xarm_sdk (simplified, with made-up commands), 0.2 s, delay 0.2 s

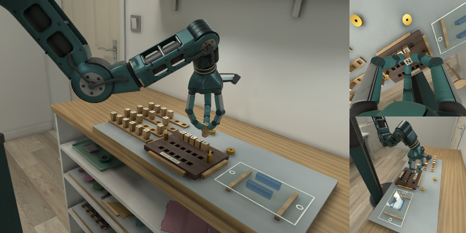R 265 -448 122, -8 -11 -99, -99 11 7, 18, tips 0 -18 152, 15 8 152, -15 8 152. Base. Camera -396 -437 402, 92 11 -37, 14 -99 6
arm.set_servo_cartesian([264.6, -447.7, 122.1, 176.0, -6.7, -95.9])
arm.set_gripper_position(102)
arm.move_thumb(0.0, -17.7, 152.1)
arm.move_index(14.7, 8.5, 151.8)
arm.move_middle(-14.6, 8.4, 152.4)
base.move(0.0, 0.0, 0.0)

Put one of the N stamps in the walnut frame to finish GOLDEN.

arm.set_servo_cartesian([250.8, -469.4, 87.6, 176.3, -6.8, -95.5])
arm.set_gripper_position(16)
arm.move_thumb(0.0, -9.2, 148.6)
arm.move_index(6.2, 3.0, 147.3)
arm.move_middle(-4.1, 1.4, 146.9)
